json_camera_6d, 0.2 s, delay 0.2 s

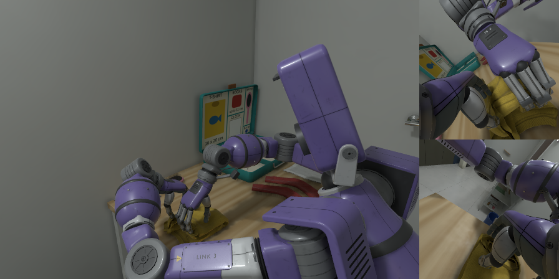R -37 265 833, 4 94 34, -74 26 -62, 53, tips 15 13 125, 21 81 125, 4 81 125, -13 81 122. L -100 239 903, 13 90 41, -74 36 -57, 52, tips 15 -13 124, 21 -80 125, 4 -80 125, -13 -81 122. Base. Camera 581, -2 -94 -33
{"right": {"position": [-0.037, 0.265, 0.833], "rotation": [0.668, 0.231, -0.707, -0.743, 0.259, -0.618], "gripper": 0.053, "thumb": [0.015, 0.013, 0.125], "index": [0.021, 0.081, 0.125], "middle": [0.004, 0.081, 0.125], "ring": [-0.013, 0.081, 0.122]}, "left": {"position": [-0.100, 0.239, 0.903], "rotation": [0.666, 0.227, -0.711, -0.735, 0.363, -0.573], "gripper": 0.052, "thumb": [0.015, -0.013, 0.124], "index": [0.021, -0.080, 0.125], "middle": [0.004, -0.080, 0.125], "ring": [-0.013, -0.081, 0.122]}, "base": [0.000, 0.000, 0.000]}

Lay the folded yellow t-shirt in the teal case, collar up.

{"right": {"position": [-0.040, 0.268, 0.836], "rotation": [0.668, 0.231, -0.707, -0.740, 0.110, -0.664], "gripper": 0.061, "thumb": [0.015, 0.009, 0.125], "index": [0.021, 0.085, 0.126], "middle": [0.004, 0.085, 0.125], "ring": [-0.013, 0.085, 0.122]}, "left": {"position": [-0.095, 0.240, 0.899], "rotation": [0.666, 0.232, -0.709, -0.746, 0.198, -0.635], "gripper": 0.059, "thumb": [0.015, -0.010, 0.124], "index": [0.021, -0.084, 0.125], "middle": [0.004, -0.084, 0.125], "ring": [-0.013, -0.084, 0.122]}, "base": [0.000, 0.000, 0.000]}
